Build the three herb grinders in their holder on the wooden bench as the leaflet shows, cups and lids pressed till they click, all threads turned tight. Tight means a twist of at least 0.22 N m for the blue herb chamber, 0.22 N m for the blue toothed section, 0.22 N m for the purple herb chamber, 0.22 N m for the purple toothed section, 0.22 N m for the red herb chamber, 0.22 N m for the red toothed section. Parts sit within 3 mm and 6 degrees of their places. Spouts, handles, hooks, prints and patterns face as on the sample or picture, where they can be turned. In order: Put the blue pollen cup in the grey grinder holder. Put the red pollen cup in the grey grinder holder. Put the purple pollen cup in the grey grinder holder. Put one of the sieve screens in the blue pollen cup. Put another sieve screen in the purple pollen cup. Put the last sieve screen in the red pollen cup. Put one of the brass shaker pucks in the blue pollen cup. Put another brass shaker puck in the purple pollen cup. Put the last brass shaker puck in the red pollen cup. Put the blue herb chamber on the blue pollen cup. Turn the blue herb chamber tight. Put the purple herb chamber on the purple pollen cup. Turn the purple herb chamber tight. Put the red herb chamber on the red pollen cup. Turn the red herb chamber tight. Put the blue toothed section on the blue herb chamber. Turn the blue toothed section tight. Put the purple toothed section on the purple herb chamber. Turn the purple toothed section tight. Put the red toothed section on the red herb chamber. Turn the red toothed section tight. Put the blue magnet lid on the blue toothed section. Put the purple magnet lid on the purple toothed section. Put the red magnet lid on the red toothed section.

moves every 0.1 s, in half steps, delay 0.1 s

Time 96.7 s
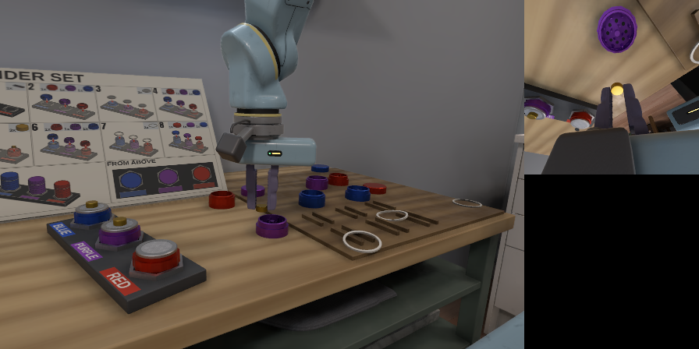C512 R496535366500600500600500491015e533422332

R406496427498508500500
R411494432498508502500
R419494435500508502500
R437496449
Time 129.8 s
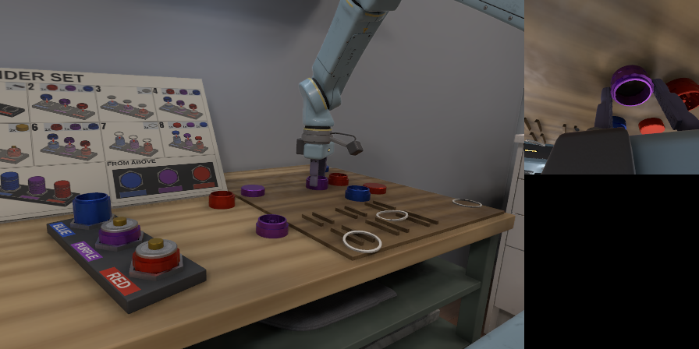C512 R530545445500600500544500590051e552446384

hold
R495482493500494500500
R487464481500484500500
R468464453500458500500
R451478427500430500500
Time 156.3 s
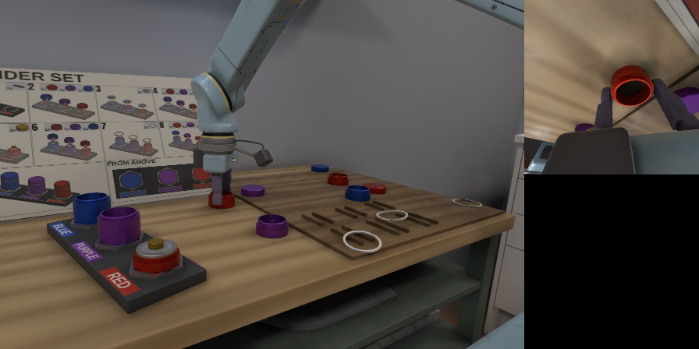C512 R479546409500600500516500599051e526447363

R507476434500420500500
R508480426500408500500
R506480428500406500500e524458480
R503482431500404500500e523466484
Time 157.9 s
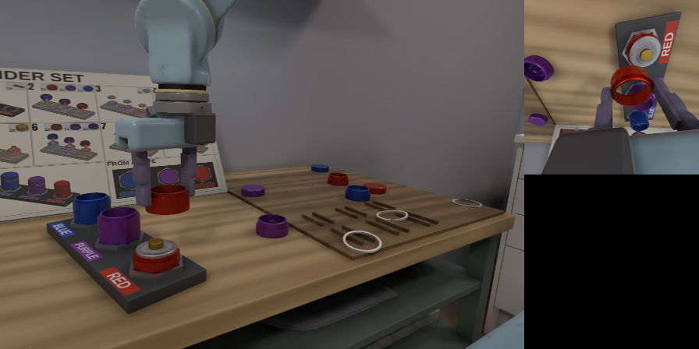C512 R475529357500600500442500418051e539428355

R485520471500458500500e485522515
R492518486500482502500
hold
R502500500500500500500
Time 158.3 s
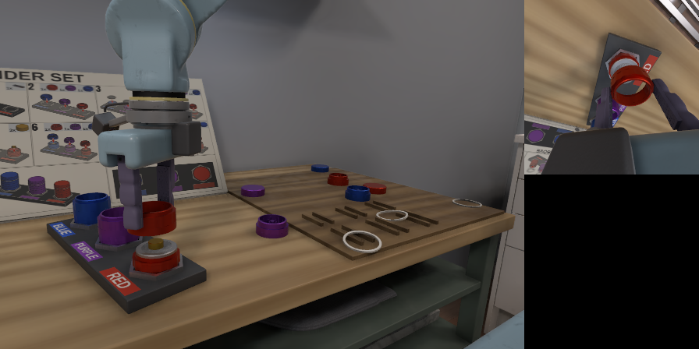C512 R471532350500600500475500403051e536431357

hold
R500502500
R503512505
R505522507
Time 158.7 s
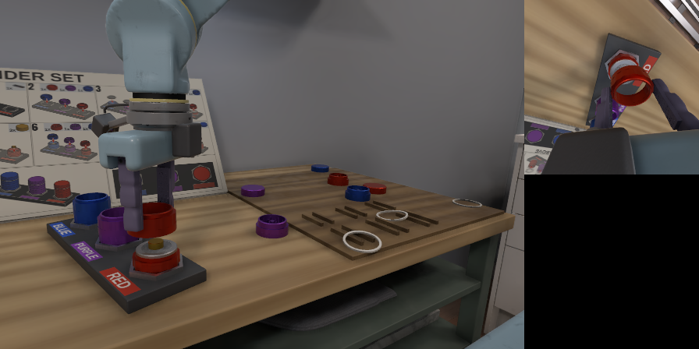C512 R472532350500600500475500403051e536431357

R505526507
R502522502
R500518500
R500516500
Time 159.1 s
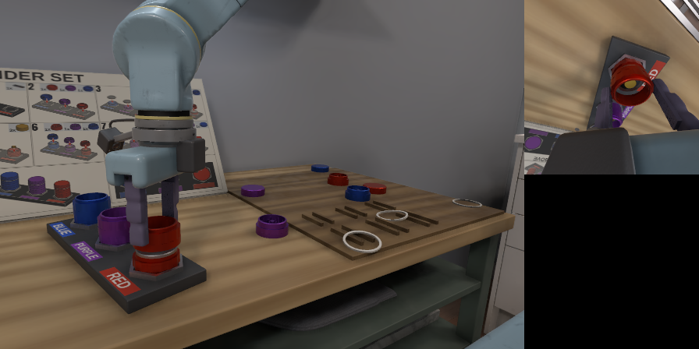C512 R472537351500600500475500403051e535434359

hold
hold
hold
R506502499500526500500
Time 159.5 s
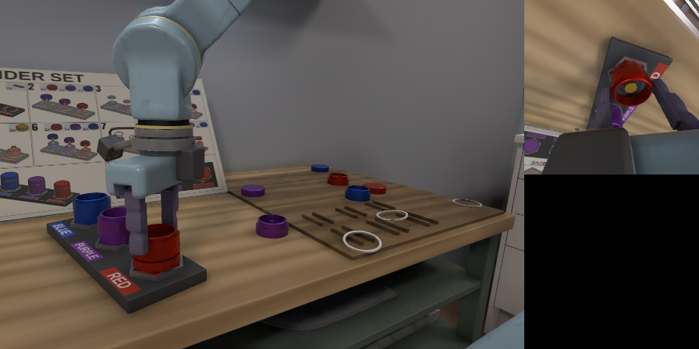C512 R472539351500600501475501403051e534435359

R513504496500556500500
R516504491500580500500
R517506487498596498500
R516506483498606498500
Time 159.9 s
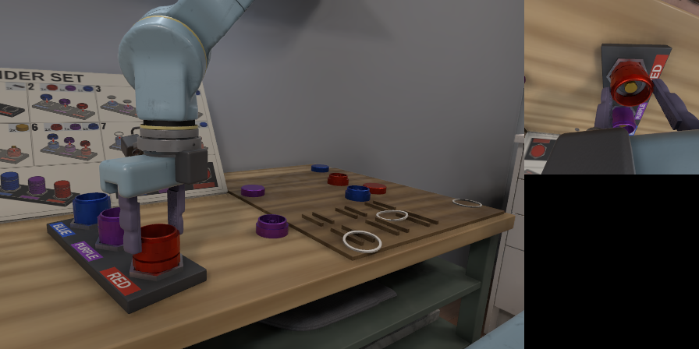C512 R474539350500600501442500419051e534432355

R512506480500610498500
R507506477498612498500
R503506476498614498500
R497506475500618498500
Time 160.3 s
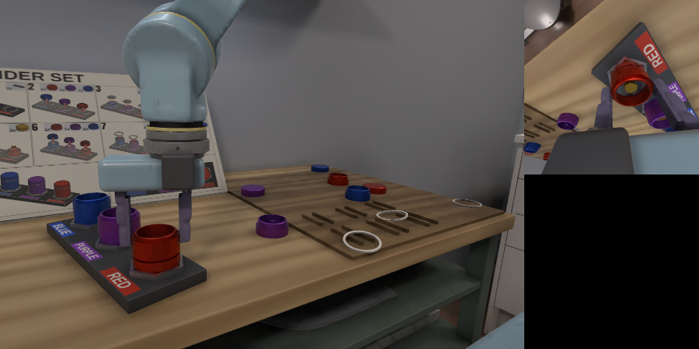C512 R477539346500600500401500485051e532428346

R490508478500616498500
R485508481498618498500
R481508484498616498500e472506444
R478508490498616498500e470510445
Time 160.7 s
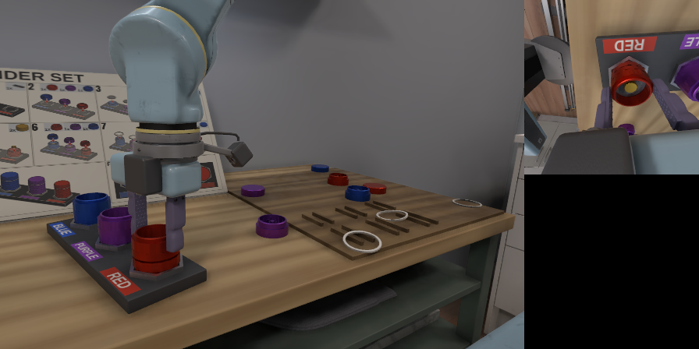C512 R476539340499600501425499566051e528426335

R474508495498616498500e472516454
R473508501498618498500e472518458
R472508507498618500500e471522462
R473510513498618500500e472522466
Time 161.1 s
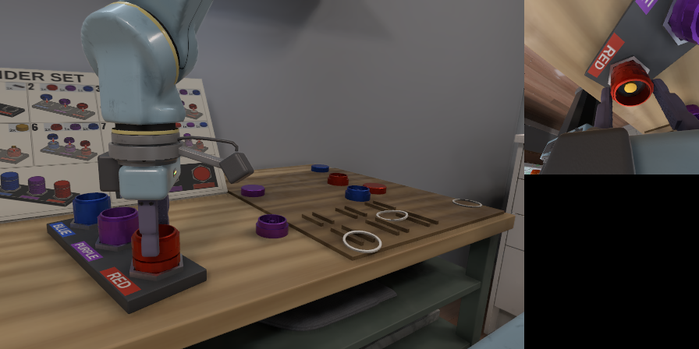C512 R471539338500600501501499600051e523428323

R476510520498618500500
R479510524500618500500
R484510529500618500500
R490510533500614502500
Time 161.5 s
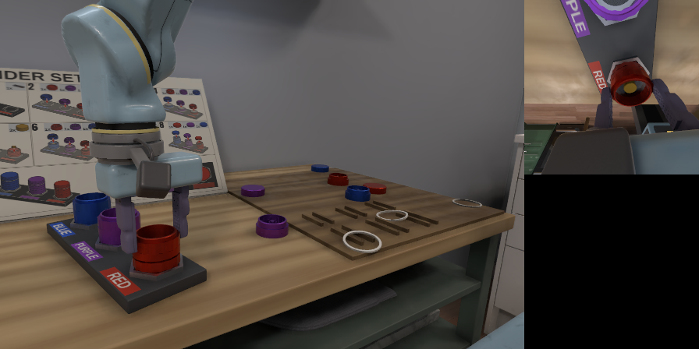C512 R466538340501600501578499563051e518432314

R495510534502614502500
R501510535502616500500
R507510536502616500500
R514510533504616501500
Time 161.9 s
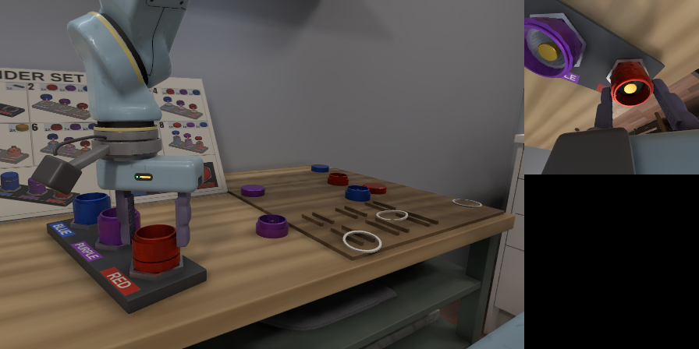C512 R464538345501600499598499482051e514437308

R519510530504614501500
R523510527504616501500
R526510523504616499500e481534453
R529510518504616499500
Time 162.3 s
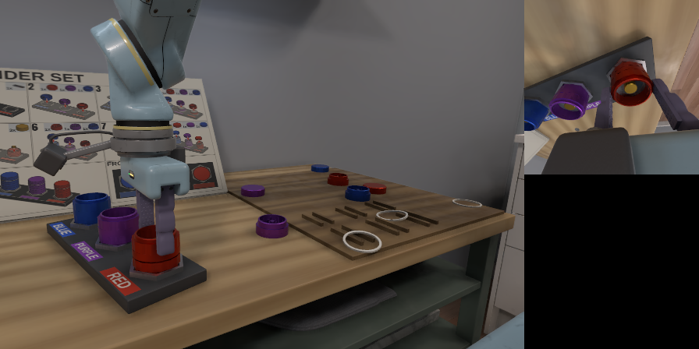C512 R467538349500600499550499413051e511441302

R530510512504616499500
R529510506505616497500
R529510499505616497500
R523510498505604497500
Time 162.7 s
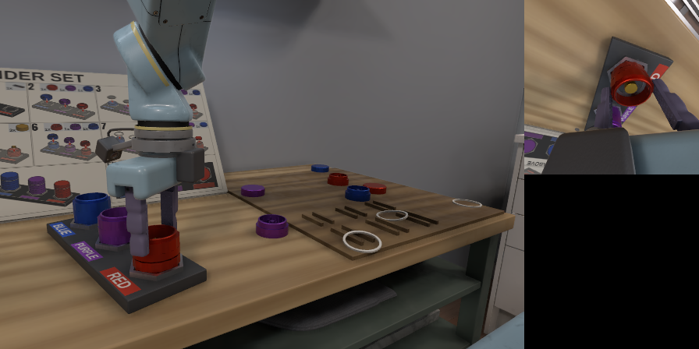C512 R472539349499600499467498406051e508447291

R519510498505582497500
R512510500505554497500
R507510505503524496500
hold
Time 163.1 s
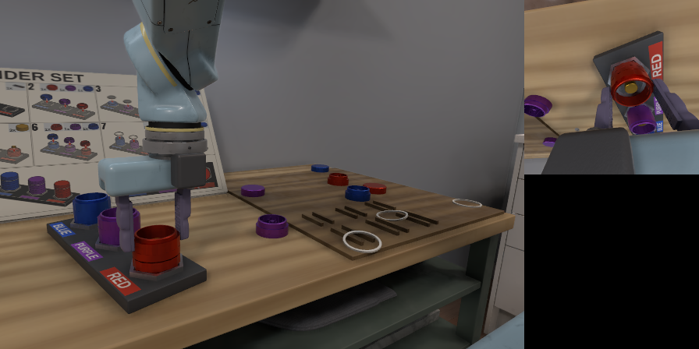C512 R475539347499600499419498441051e507453283

hold
R507504507505502497512
R507500507505498497500
R502500511503476496500
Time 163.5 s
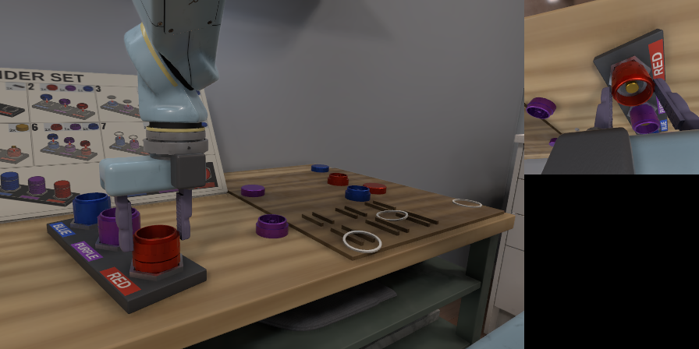C512 R476539348499600500418499443056e507453283

R492500511500446498500
R483502515500416500500
R477500514498396500500
R472500509498386498500
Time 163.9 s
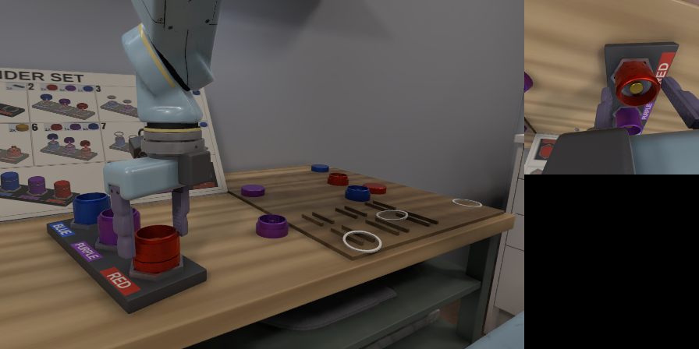C512 R474539351500600500453500412063e508450288

R471502504500384500500e507476546
R470502498500386500500
R469502492498384500500
R472502484498384500500
